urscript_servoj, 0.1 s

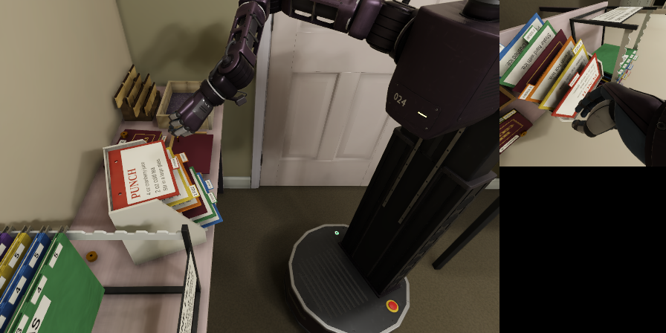R joints 105 54 -125 111 32 -52 6, 575 -265 1026, 54 -65 -53, 58 74 -32, 12, tips 12 27 104, 20 52 106, 5 51 105, -8 33 55, -18 33 50. Torso joints 721. Base. Camera 662 337 1466, -31 -64 -70, -91 41 3
servoj([1.8364, 0.9444, -2.1741, 1.9361, 0.5529, -0.9094, 0.1123])
rq_move(217)
set_thumb([0.012, 0.027, 0.104])
set_index([0.020, 0.052, 0.106])
set_middle([0.005, 0.051, 0.105])
set_ring([-0.008, 0.033, 0.055])
set_little([-0.018, 0.033, 0.050])
set_torso([0.721])
set_base([0.000, 0.000, 0.0000])

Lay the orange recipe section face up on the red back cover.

servoj([1.8158, 0.9803, -2.1847, 2.0370, 0.4665, -0.9237, -0.1541])
rq_move(218)
set_thumb([0.013, 0.027, 0.104])
set_torso([0.722])
